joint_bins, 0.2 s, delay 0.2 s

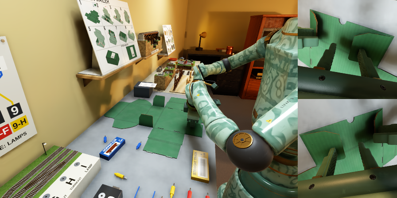R joints 54 39 -67 112 93 -81 85, 409 -61 50, -1 51 -86, -1 86 51, 46. L joints 52 34 -65 112 90 -86 90, 406 39 47, 0 -49 -87, 0 87 -49, 46. Torso joints 312. Base. Camera 388 749 465, 29 -86 -42, -95 -33 1

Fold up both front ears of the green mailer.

148 137 126 128 152 108 135 165 150 137 125 129 153 107 138 165 128 128 128 128
